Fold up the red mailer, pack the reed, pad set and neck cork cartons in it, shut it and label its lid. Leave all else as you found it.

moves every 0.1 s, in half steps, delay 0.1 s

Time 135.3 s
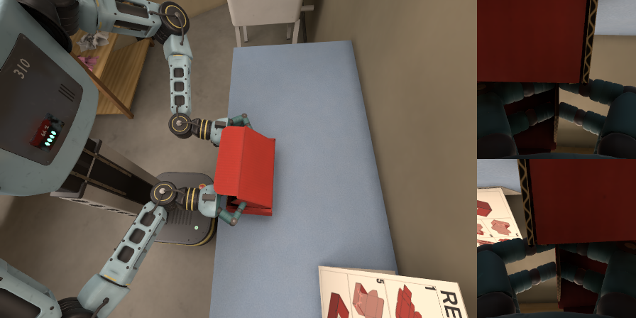C567 R485645282597522495506497600000t519494608i519506608m481507608r481495607e401613217 L490646333597523492508502600002t519509608i519491608m481491608r481508608e429603407

L485496504t500528510i500474510m500474510r500528510
L459492506t500520510i500480510m500480510r500521510
L436488509
L423484517499500502500t500503502i500495503r500504503e480498525
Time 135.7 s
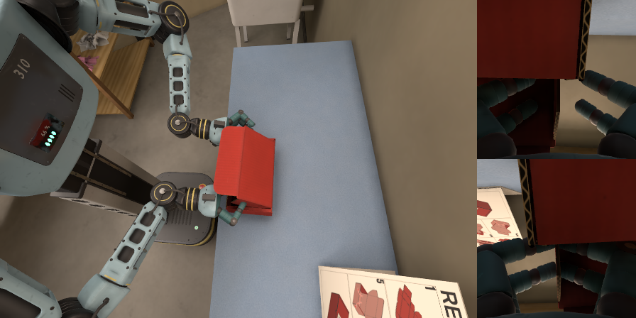C567 R485645282597522495506497600000t519494608i519506608m481507608r481495607e401613217 L488645333597523492508501600049t519534617i519469616m481468616r481532616e429603408

L435486545498504513500e473470557
L462486583496512527500e458426600
L491476598506524545500e450384623
L511458583524538560500
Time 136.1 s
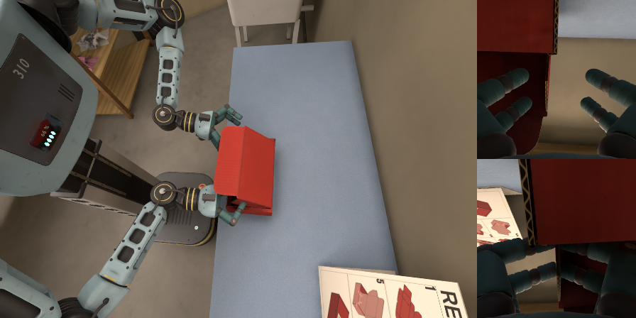C567 R485645282597522495506497600000t519494608i519506608m481507608r481495607e401613217 L478643339595529489511503599057t519537619i519464619m481463619r481536619e424599416

L521436551542550570500
L529422522551558571500
L529416503554562571500
L530414491555564569500
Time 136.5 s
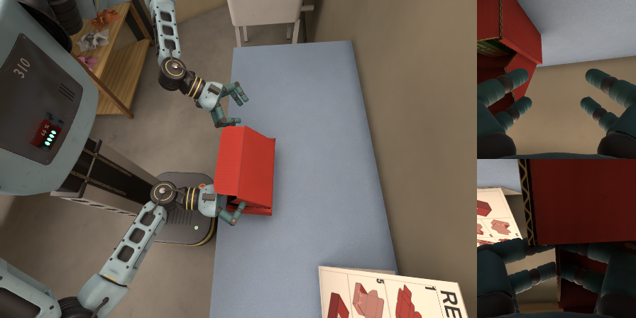C567 R485645282597522495506497600000t519494608i519506608m481507608r481495607e401613217 L480637351575563479534492594057t519537619i519464619m481463619r481536619e419577431

L529418476555570569500
L526422455553574568500
L519434426546580560500
L511450391537584552500
